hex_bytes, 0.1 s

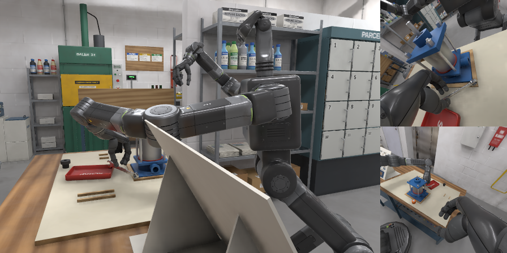R -29 0 1373, 19 93 -32, -87 0 -49, 24, tips 15 27 124, 24 66 126, 6 67 125, -10 40 66, -21 39 59. L -249 283 928, 3 100 2, -62 4 -78, 14, tips 15 -32 125, 24 -62 125, 6 -61 125, -10 -40 66, -21 -39 59. Base. Camera 343, 0 16 99, 100 -1 0

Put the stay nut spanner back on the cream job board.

800800800800800800C0D8008008008008008008008008008008008008008008007FF802834800800800D8B800800800800800800800800800800800800800800800800800800
